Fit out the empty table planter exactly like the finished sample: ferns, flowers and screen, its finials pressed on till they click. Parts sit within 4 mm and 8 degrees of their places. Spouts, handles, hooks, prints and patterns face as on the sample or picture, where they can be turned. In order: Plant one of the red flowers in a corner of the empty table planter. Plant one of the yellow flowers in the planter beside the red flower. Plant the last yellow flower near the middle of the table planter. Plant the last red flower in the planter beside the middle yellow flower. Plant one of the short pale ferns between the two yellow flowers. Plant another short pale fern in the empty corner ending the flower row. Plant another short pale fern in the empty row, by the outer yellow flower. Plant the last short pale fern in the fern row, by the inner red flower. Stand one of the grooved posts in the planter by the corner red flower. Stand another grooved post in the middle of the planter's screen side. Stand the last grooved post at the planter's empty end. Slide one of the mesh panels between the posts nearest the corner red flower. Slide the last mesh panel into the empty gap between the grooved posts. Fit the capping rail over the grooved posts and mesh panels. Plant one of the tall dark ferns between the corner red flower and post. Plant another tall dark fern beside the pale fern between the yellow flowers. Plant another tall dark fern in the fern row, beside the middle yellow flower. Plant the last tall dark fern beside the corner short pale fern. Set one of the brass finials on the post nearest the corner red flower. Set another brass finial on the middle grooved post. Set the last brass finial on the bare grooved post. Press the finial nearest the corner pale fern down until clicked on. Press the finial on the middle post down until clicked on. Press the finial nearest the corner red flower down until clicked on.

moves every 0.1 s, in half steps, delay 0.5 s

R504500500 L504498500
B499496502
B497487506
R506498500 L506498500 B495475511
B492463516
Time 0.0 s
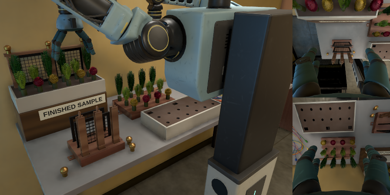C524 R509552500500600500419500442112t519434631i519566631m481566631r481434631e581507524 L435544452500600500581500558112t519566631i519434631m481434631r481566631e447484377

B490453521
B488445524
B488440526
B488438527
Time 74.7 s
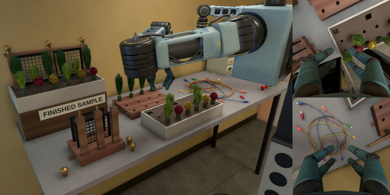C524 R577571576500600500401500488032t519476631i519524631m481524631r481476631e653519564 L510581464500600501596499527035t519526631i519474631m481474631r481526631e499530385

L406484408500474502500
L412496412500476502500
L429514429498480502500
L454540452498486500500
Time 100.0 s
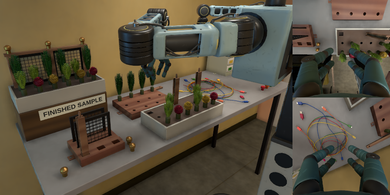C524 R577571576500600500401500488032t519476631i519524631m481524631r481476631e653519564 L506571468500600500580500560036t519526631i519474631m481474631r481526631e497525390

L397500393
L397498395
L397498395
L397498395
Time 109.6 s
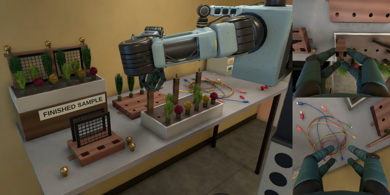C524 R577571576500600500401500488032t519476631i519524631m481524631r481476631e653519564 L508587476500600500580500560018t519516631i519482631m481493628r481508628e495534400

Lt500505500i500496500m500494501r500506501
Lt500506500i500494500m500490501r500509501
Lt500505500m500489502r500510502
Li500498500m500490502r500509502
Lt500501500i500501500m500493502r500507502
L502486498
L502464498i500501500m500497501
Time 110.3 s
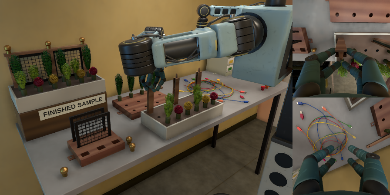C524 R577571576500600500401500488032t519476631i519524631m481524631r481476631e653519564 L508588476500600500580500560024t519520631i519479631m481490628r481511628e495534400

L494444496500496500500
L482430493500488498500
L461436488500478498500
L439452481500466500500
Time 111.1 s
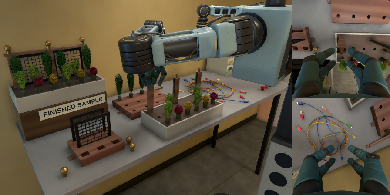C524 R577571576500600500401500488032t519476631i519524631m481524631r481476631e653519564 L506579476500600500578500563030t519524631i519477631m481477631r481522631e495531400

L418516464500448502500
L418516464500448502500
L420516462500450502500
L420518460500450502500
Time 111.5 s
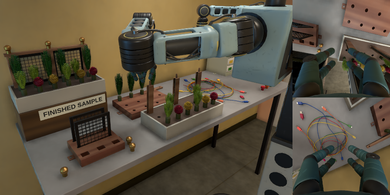C524 R577571576500600500401500488032t519476631i519524631m481524631r481476631e653519564 L494575472501600500560499580030t519524631i519477631m481477631r481522631e496530395

L422518458500450502500
L424518456500450500500
L426518453500450500500
L426518451498450502500
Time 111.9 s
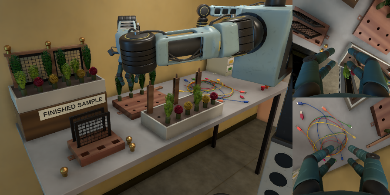C524 R577571576500600500401500488032t519476631i519524631m481524631r481476631e653519564 L480577467501600500535499594030t519524631i519477631m481477631r481522631e497530391

L428518451498448502500
L428516449498448502500
L429518447500450502500
L429520445500450502500
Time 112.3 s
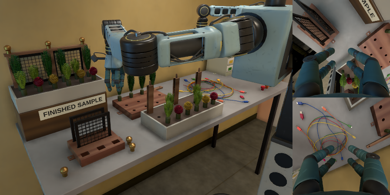C524 R577571576500600500401500488032t519476631i519524631m481524631r481476631e653519564 L467581460501600500507499600030t519524631i519477631m481477631r481522631e497530389

L431524445500450502500
L433532445500452502500
L444540451500458502500
L458550462500468502500
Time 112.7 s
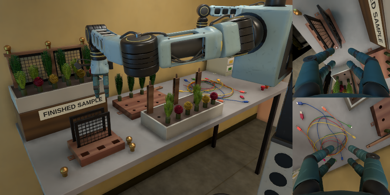C524 R577571576500600500401500488032t519476631i519524631m481524631r481476631e653519564 L454584452501600500477500597030t519524631i519477631m481477631r481522631e498531389

L475552475500480502500
L489548486
L498538494
L502528498
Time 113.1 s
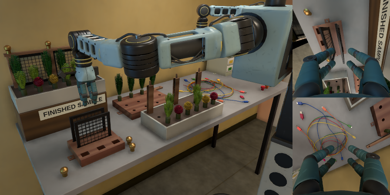C524 R577571576500600500401500488032t519476631i519524631m481524631r481476631e653519564 L442588443501600500451500587030t519524631i519477631m481477631r481522631e497532390

L502518498
hold
hold
hold
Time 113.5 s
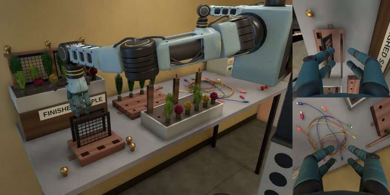C524 R577571576500600500401500488032t519476631i519524631m481524631r481476631e653519564 L438597439501600500441500581030t519524631i519477631m481477631r481522631e497534391

L504498500
hold
hold
hold
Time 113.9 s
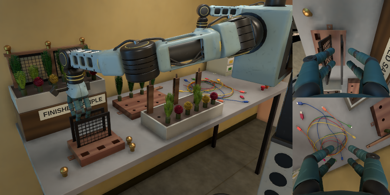C524 R577571576500600500401500488032t519476631i519524631m481524631r481476631e653519564 L438600439500600500441500581030t519524631i519477631m481477631r481522631e497535391

hold
hold
L504498500
hold
hold
L502498500
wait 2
L500498500500498500500t500495500i500505500m500505500r500496500
L498498500
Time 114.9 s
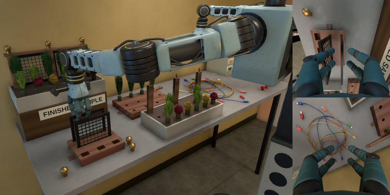C524 R577571576500600500401500488032t519476631i519524631m481524631r481476631e653519564 L438600439500600500441500581030t519524631i519477631m481477631r481522631e498535391

Lm500505500
Lt500495500i500505500m500505500r500496500
Lt500495500i500505500m500505500r500496500
Lt500495500m500505500
Lt500495500i500505500m500505500r500496500
Lt500495500i500505500m500505500r500496500
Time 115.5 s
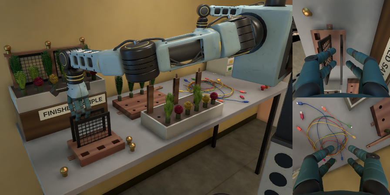C524 R577571576500600500401500488032t519476631i519524631m481524631r481476631e653519564 L437600439500600500440500580022t519519631i519481631m481481631r481519631e497535392

Lt500495500m500505500
Lt500495500i500505500m500505500r500496500
Lt500495500i500505500m500505500r500496500
L502496498t500501500i500500501m500500499
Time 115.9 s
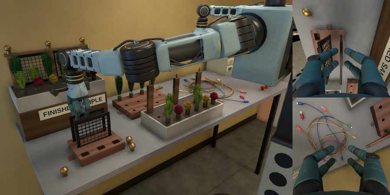C524 R577571576500600500401500488032t519476631i519524631m481524631r481476631e653519564 L437600439500600500440500580011t519513631i519486631m481487631r481515631e497535392

L502482498t500501499i500499499m500500499r500496500
L502466498t500495498i500506498m500506498r500497499
L502450500t500491497i500511496m500511496r500492497e496478500
L506442502t500491497i500512495m500513495r500491496
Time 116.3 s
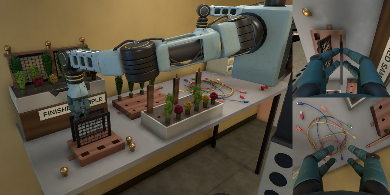C524 R577571576500600500401500488032t519476631i519524631m481524631r481476631e653519564 L437600439500600500441500580003t519509632i519490631m481490632r481511631e497535392

L517430515
L532424537500500498500
L553424562m500510496
L570428583502500496500
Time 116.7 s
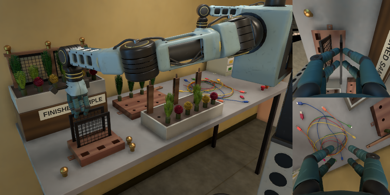C524 R577571576500600500401500488032t519476631i519524631m481524631r481476631e653519564 L437596439500600500441500580002t519509631i519490631m481491631r481510631e497534391

L585436596
L593442600504500496500
L599446597
L603448595504500496500
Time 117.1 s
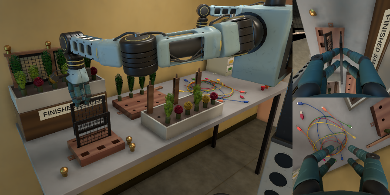C524 R577571576500600500401500488032t519476631i519524631m481524631r481476631e653519564 L441584444500600500440500580001t519508631i519491631m481492631r481510631e497530391

L606448593504500494500
L608448591
L612448587502500494500
L614446585502500494500
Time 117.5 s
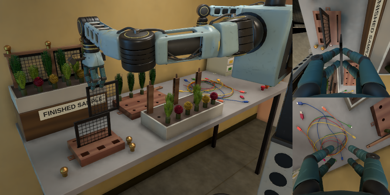C524 R577571576500600500401500488032t519476631i519524631m481524631r481476631e653519564 L455574460501600502440500580001t519508631i519491631m481492631r481510631e496528395

L618446581504500494500
L620448574
L621448570504500496500e499472562
Re498500500 L623448566504500496500e503460564
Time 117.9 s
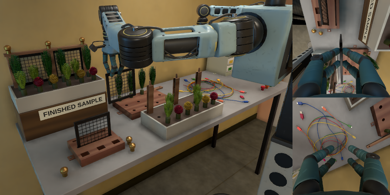C524 R577571576500600500401500488032t519476631i519524631m481524631r481476631e653519564 L472566475504600503440500580001t519508631i519491631m481492631r481510631e494527402

L625448564504498494500e507460568
L627448560e511454572
L629448556504500494500e515454569
L628448550e519454569
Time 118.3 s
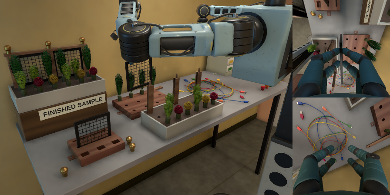C524 R577571576500600500401500488032t519476631i519524631m481524631r481476631e653519564 L492558488506600504440500580001t519508631i519491631m481492631r481510631e494525412

L632450546504500494500
L630454542
L620468536
L601484527504500496500
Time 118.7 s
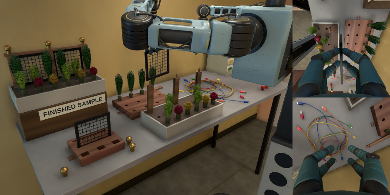C524 R577571576500600500401500488032t519476631i519524631m481524631r481476631e653519564 L512549499508600506440500580001t519508631i519491631m481492631r481510631e495518423

L573502519
L547514510
L524518503
L510516500
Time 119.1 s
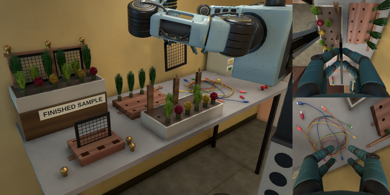C524 R577571576500600500401500488032t519476631i519524631m481524631r481476631e653519564 L533542506509599507440500580001t519508631i519491631m481492631r481510631e500512436

L504510498
L502506496
hold
hold
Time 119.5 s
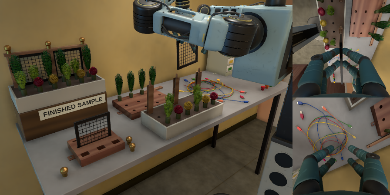C524 R578571576500600500401500488032t519476631i519524631m481524631r481476631e653519564 L543543509511599508440500580001t519508631i519491631m481492631r481510631e502511440

hold
hold
hold
L498498496
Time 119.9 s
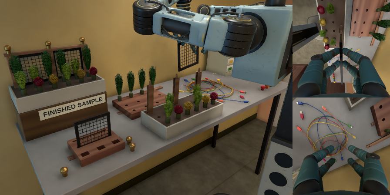C524 R577571576500600500401500488032t519476631i519524631m481524631r481476631e653519564 L544545509511599508440500580001t519508631i519491631m481492631r481510631e502512440

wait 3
L498510490506504494500
L495520486510506490500
L495528486510506490500
L497530488
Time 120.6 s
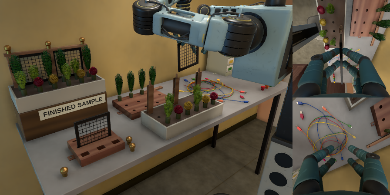C524 R577571576500600500401500488032t519476631i519524631m481524631r481476631e653519564 L543545509511599508440500580001t519508631i519491631m481492631r481510631e502512440

L502528492
L502526494
L500520492
L494514490
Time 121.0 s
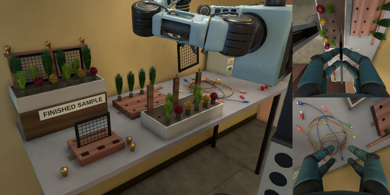C524 R578571577500600500401500488032t519476631i519524631m481524631r481476631e653519564 L543547508514598511441500581001t519508631i519491631m481492631r481510631e500515437

L494510492498500502500
L494508498496500504500
L498506506494500506500
L500506510494500506500
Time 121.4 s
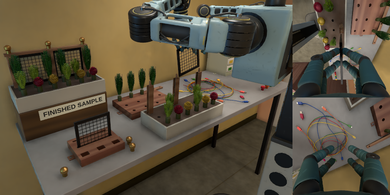C524 R577571576500600500401500488032t519476631i519524631m481524631r481476631e653519564 L543551507516598512442499582001t519508631i519491631m481492631r481510631e499518435

L502504508496500506500
L504504504496500506500
L504500496496500506500
L504498490496500508500
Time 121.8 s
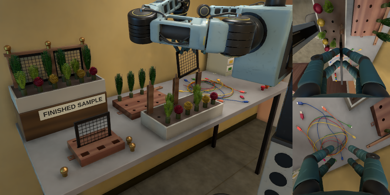C524 R577571576500600500401500488032t519476631i519524631m481524631r481476631e653519564 L542553507515598511442500582001t519508631i519491631m481492631r481510631e499518436

L504498492496500508500
L506500496494500508500
L508502502492500508500
L510504504492500508500
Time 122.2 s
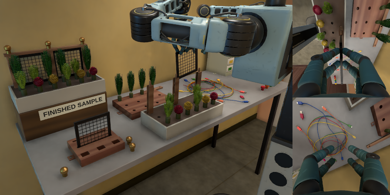C524 R577571577500600500401500488032t519476631i519524631m481524631r481476631e653519564 L542554508512599508442500582001t519508631i519491631m481492631r481510631e500517438

L512508507494498508500
L512512507496496506500
L510510506498496504500
hold
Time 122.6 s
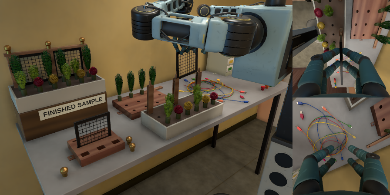C524 R578571576500600500401500488032t519476631i519524631m481524631r481476631e653519564 L543554508507600506442500582002t519508631i519491631m481492631r481510631e501516441

hold
Li500510496m500511495
hold
hold
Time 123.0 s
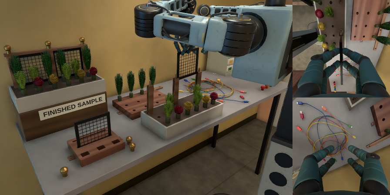C524 R578571577500600500401500488032t519476631i519524631m481524631r481476631e653519564 L545556509503600502441500581001t519508631i519491631m481492631r481510631e503515444

L504508500498500502500
L506520502496502504500
L508536502496506504500
L508546500498510504500
L506556498500510502500
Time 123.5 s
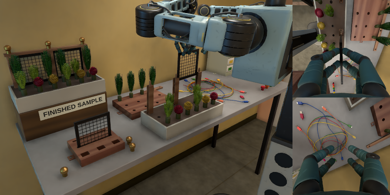C524 R577571576500600500401500488032t519476631i519524631m481524631r481476631e653519564 L545557510503600502441500581002t519508631i519490631m481492631r481510631e504515445

L502562496
L500570496500498500500
L500574496500492500500
L500578496
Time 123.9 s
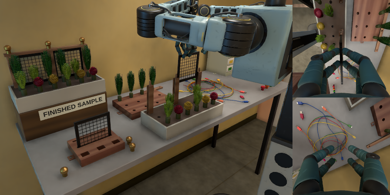C524 R578571577500600500401500488032t519476631i519524631m481524631r481476631e653519564 L546561511501600500443500582002t519508631i519490631m481492631r481510631e505517447

L500576496
L500562496502500500500
L500548496
L500532496
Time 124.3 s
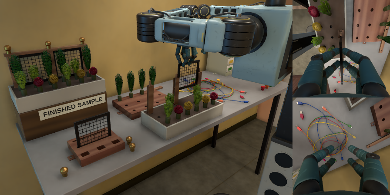C524 R577571576500600500401500488032t519476631i519524631m481524631r481476631e653519564 L546573511500600500444500583002t519508631i519490631m481492631r481510631e504522447

L502520496
L500510498
hold
hold
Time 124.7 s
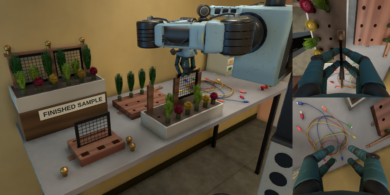C524 R578571576500600500401500488032t519476631i519524631m481524631r481476631e653519564 L546584511500600500442500582002t519508631i519490631m481492631r481510631e504527446

Lr500492497
hold
hold
Lt500496499i500505498m500505498r500496498
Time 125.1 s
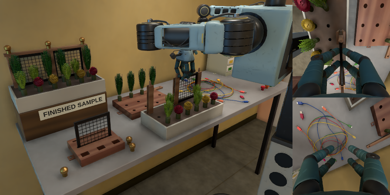C524 R578571576500600500401500488032t519476631i519524631m481524631r481476631e653519564 L546587511500600500442500582002t519508631i519490631m481492631r481510631e504528446

Lt500501500i500501500m500499500r500499500
Lt500502500i500498500m500498500r500502500
Lt500504500i500496500m500496500r500504500
Lt500511500i500490500m500489500r500511500
Lt500511500i500490500m500489500r500511500
Lt500507500i500493500m500492500r500506500
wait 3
